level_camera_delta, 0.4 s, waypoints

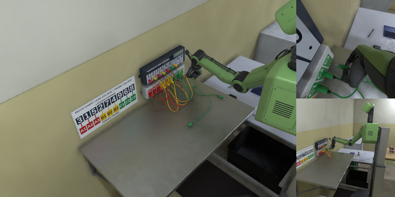R 174 957 1302, -57 82 2, 66 44 61, 1, tips 18 35 106, 18 57 108, 7 46 62, -10 43 56. Base. Camera 1030, -5 65 76, 100 8 0

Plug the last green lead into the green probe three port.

R495502507500500500499t502514492i503485490m500500499r500501499 B500500500
